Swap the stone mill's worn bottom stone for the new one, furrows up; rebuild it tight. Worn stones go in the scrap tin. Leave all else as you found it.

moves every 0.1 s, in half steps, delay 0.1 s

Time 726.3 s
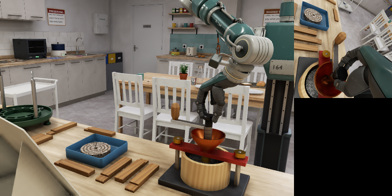C513 R542555429497600497452501588029t517525624i523570625m506570625r490543556l478542551e540468477

hold
Rt502531488i498484495m500485494
R504498502502498500500t500514496i499493498m500493498
R504498502502496500500t500499500i500501500m500501500
R502500502500486500500t500499500
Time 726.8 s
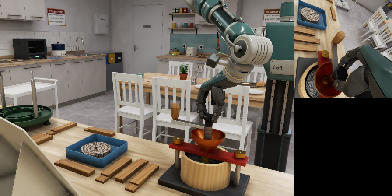C513 R542555429497600498452501588030t517524624i524570625m506570625r490543556l478542551e541468477

R502500502500448498500t500499500i500502500m500502500e486498518
R502500502500406498500t499499500i500502500m500502500e460510540
R502500502500380498500t499496500i500504500m500504500e440524560
R500500502498374498500t498492500i500506500m500506500r500499502l500499501e428538576
R502500500498376498500t499494500i500504500m500504500r500498506l501498505e426548588
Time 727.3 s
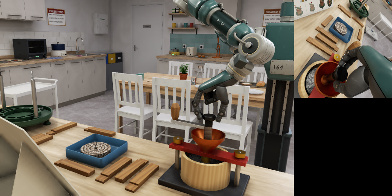C513 R542555429500600497408501539038t517521624i524574625m506574625r490543556l478542551e534469484

R502500500498376498500t499497500r500499505l500498504
R504500498498376498500r501497505l501499506e439542612
R506500498498376498500r501498504
R506500500498380498500l501499504
R504500500498384498500r500500502l500500502
